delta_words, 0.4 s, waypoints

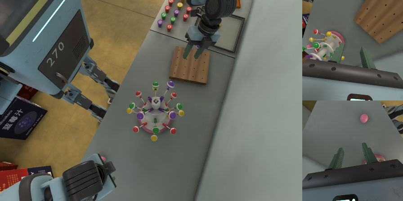R -156 601 -58, -1 100 0, -55 0 83, 50. L 161 578 391, -24 95 -22, 95 28 16, 44. Base. Camera 1609, -1 95 32, 100 1 0

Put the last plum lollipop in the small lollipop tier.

R right 0 L right 66 down 79 away 114 tipaway 10 tipright 10 close 3 B500500500
